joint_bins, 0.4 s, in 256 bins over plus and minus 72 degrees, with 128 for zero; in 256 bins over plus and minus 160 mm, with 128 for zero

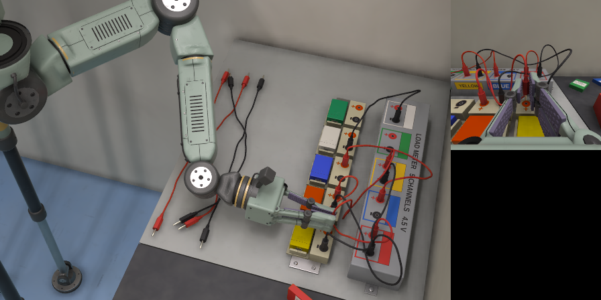R joints -36 98 119 122 15 -68 61, 820 -204 76, 94 -32 -8, -32 -95 0, 12. Torso joints 620. Base. Camera 621 -873 1084, 1 64 -77, 100 -2 -1

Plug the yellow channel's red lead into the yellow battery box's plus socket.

128 127 129 128 129 128 128 20 128 128 128 128
